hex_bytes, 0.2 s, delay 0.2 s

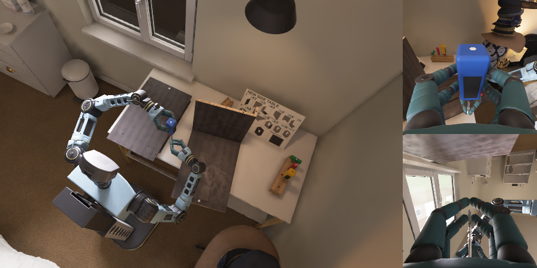R -49 1463 578, -68 14 72, -72 0 -69, 0, tips 18 -7 131, 19 7 130, -19 9 132, -19 -10 131. L -58 1250 591, 76 27 -59, -61 -4 -79, 34, tips 18 27 131, 19 -23 129, -19 -24 129, -19 27 132. Base. Camera 2448, 7 91 40, 100 -8 0

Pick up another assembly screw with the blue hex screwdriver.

7FC88B7E27B482F94CFFF8008008008008008008008008008008008007F37718047BA80D6B1D3C800800800800800800800800800800800800800800800
